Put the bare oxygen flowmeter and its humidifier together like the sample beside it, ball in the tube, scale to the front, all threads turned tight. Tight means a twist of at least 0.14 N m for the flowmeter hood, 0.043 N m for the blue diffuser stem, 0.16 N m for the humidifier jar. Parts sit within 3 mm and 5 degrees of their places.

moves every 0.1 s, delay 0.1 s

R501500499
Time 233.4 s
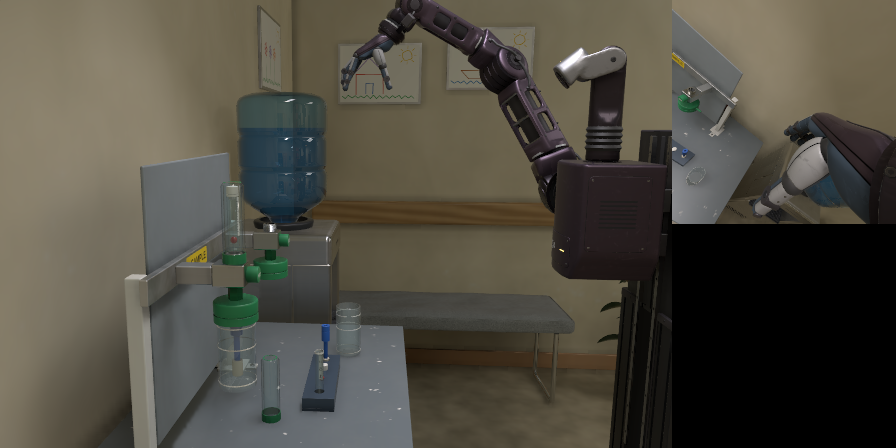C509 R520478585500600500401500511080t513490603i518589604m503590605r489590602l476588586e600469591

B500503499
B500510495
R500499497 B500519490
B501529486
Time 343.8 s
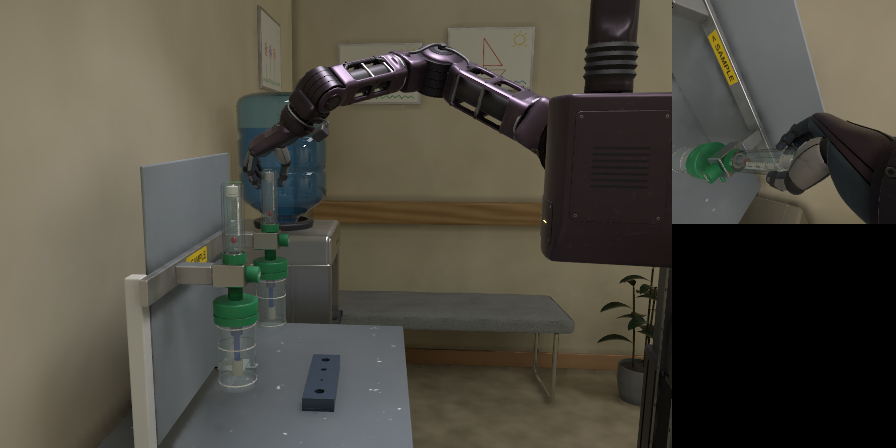C509 R470527516500591542400500499026t511518604i518557605m504557605r489552602l477553592e549473533

R498499499500537500500t505517496e479489460
R498499499501537500500t506519495i499490497m500494498e479489455
R498498499501537500500t508520494e479495455
R499498499501533500500e481499459
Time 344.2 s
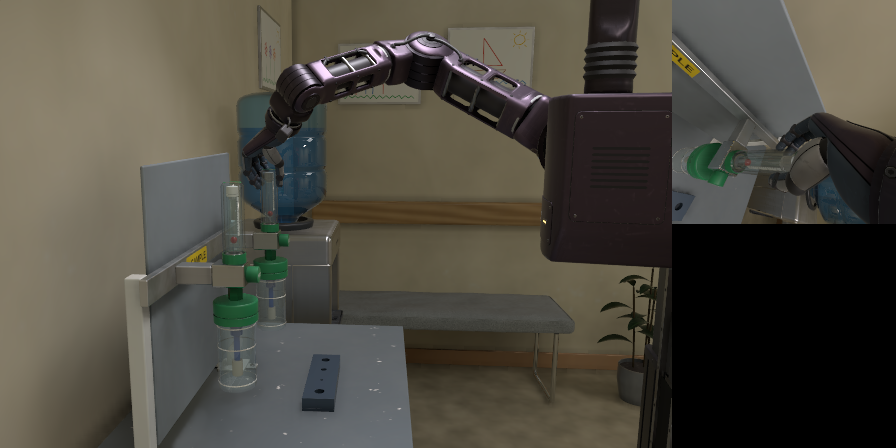C509 R470527517520591537411500546025t508518604i518556605m503556605r489552602l477553592e540470517

R500498500500529500500t510521495e485499459
R500498499500521500500t512521495e490499466
R500497498500513500500t514521494i498492498m500493498
R500497498501506500500t516521494
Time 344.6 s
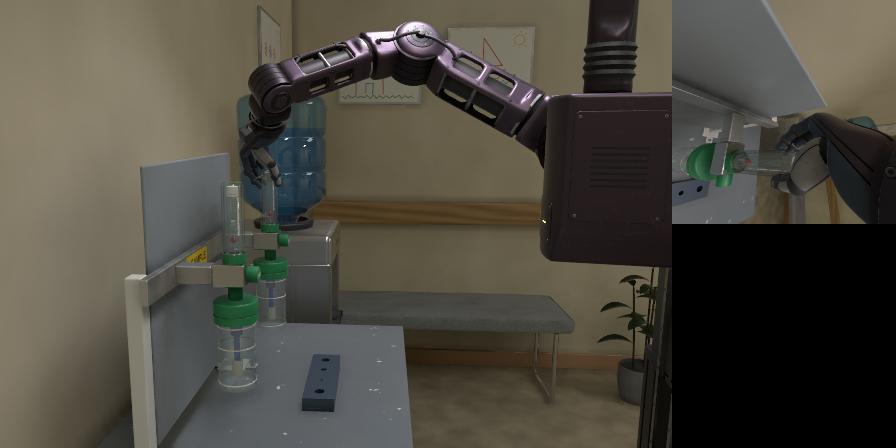C509 R469527517531591528432500573025t506518604i519555604m503557605r489552602l477553592e536470505

R501498499
hold
R501499499500501500500
hold
R500496498t505510498i499495499m500495498e500499495
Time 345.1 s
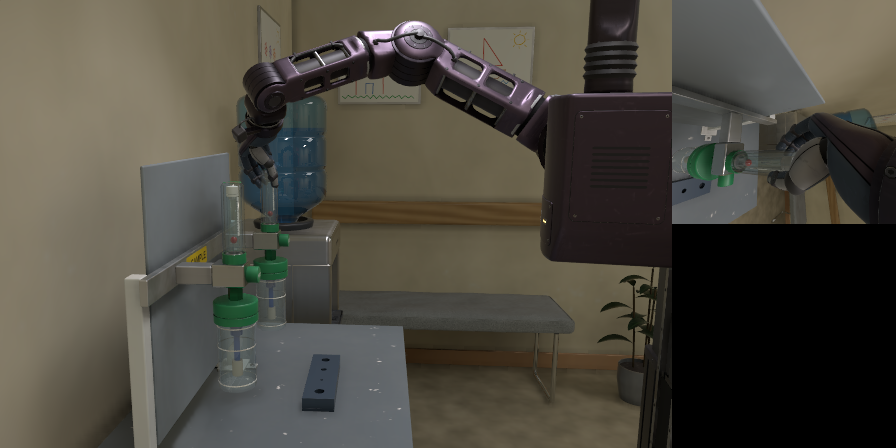C509 R469527517532590528434500575025t511519604i518556605m503558606r489552602l477553592e535470504

R499492497t499500500i500499500m500499500e500497491
R498485494501495501500t500498500i500502500m500502500r500502500l500502500e504491493
R498479489501485500500t500497500i500504500m500504500r500505500l500505500
R498477487500478500500t500493499i500510500m500509499r500511500l500513500
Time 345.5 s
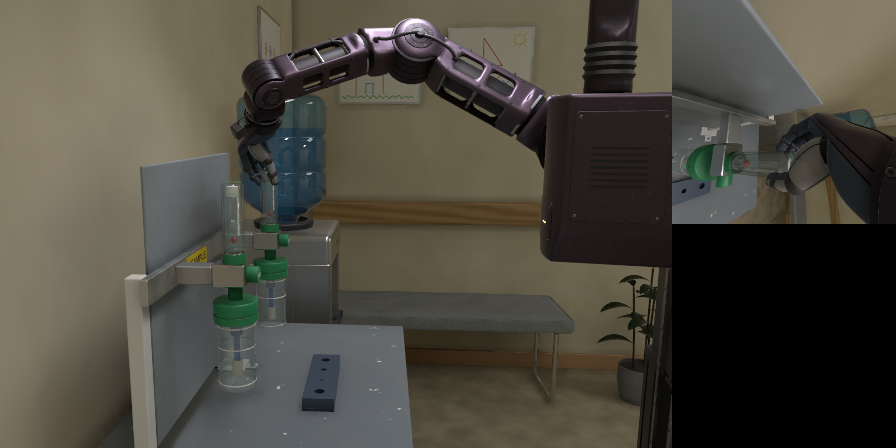C509 R468524516531590530431500572029t511516604i519557605m503559606r489554603l477554592e537467503

R499478488500476500500t501494500m501508499r500510500l500511500e514486517
R505481490500479500500t501497500i499506500r500510500l500509500
R516484492500482500500m501501500l500505500
R526484492500483500500t501501500
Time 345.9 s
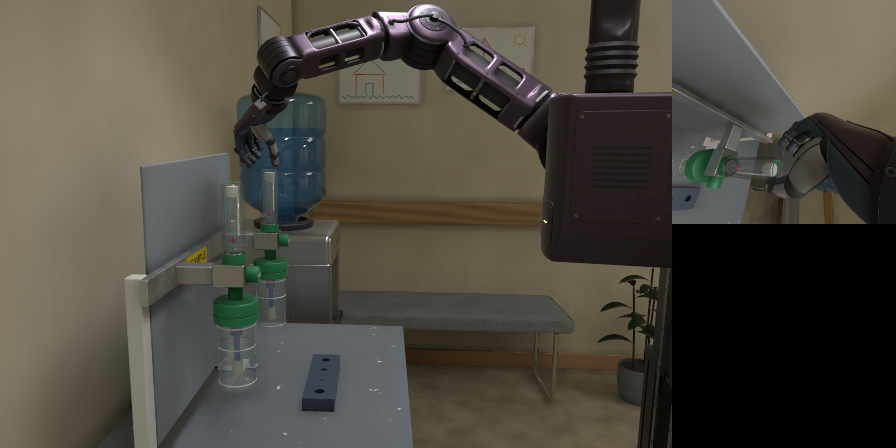C509 R468516512521590538412500548043t512511604i518566605m503568605r489566603l477567592e544460509

R534484491500483500500m500499500
R532485491500485500500
R524489493500489500500
R513494495499494499500
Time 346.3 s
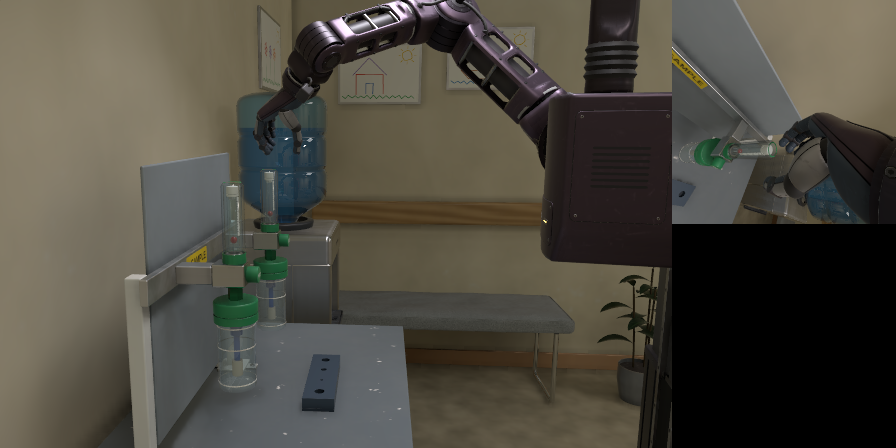C509 R480510509511590542404499528042t512512604i518566605m504567605r489567603l477569592e556453517

R505498497
hold
R500500499500500500500
hold
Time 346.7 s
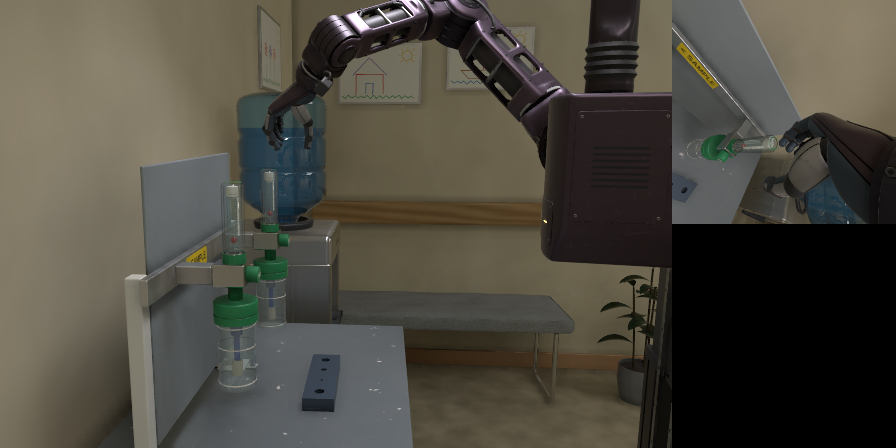C509 R482509508511591541403500525042t512512604i518566605m504567605r489567603l477569592e557452518

R501499499
hold
hold
hold
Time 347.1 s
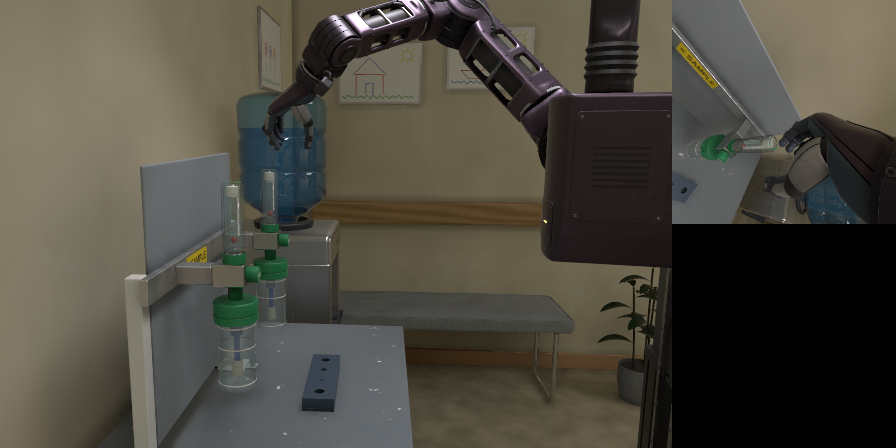C509 R482509509510591541403500525042t512512604i518566605m504567605r489567603l477569592e557452518

hold
hold
hold
hold
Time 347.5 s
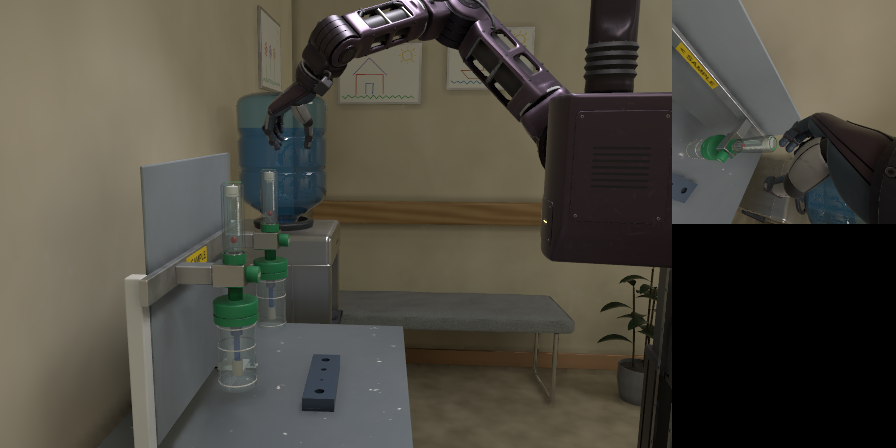C509 R482509509510591541403500525042t512512604i518566605m504567605r489567603l477569592e557452518

hold
hold
hold
hold
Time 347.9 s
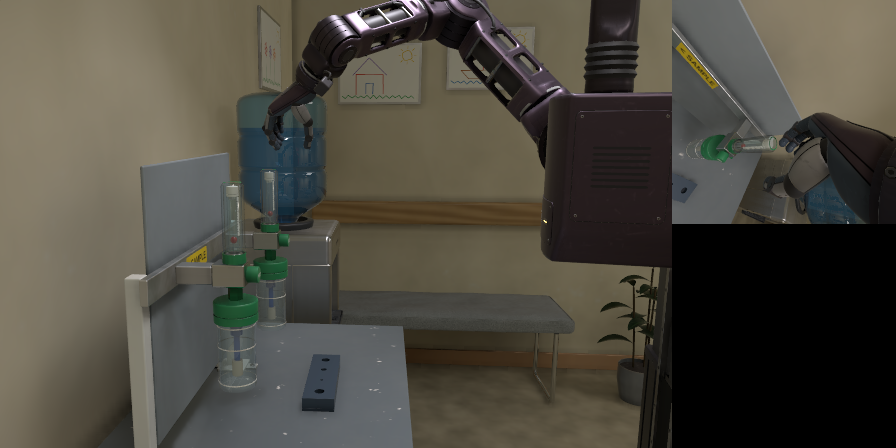C509 R482509509510591541403500525042t512512604i518566605m504567605r489567603l477569592e557452518

done
